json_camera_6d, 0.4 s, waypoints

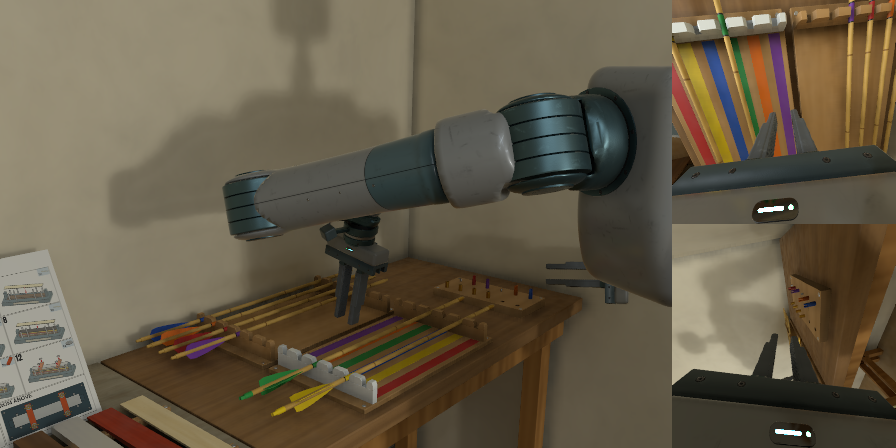R 505 117 1622, -90 2 44, -5 99 -14, 24. L 23 188 1438, -14 93 33, -73 -32 61, 26. Base. Camera 581, 0 -97 -23
{"right": {"position": [0.505, 0.117, 1.622], "rotation": [0.439, 0.144, 0.887, -0.047, 0.989, -0.137], "gripper": 0.024}, "left": {"position": [0.023, 0.188, 1.438], "rotation": [-0.674, 0.159, -0.721, -0.726, -0.324, 0.607], "gripper": 0.026}, "base": [0.000, 0.000, 0.000]}

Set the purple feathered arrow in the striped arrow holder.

{"right": {"position": [0.505, 0.117, 1.622], "rotation": [0.439, 0.145, 0.887, -0.048, 0.989, -0.138], "gripper": 0.024}, "left": {"position": [-0.083, 0.164, 1.531], "rotation": [-0.673, 0.169, -0.720, -0.714, -0.399, 0.575], "gripper": 0.026}, "base": [0.000, 0.000, 0.000]}
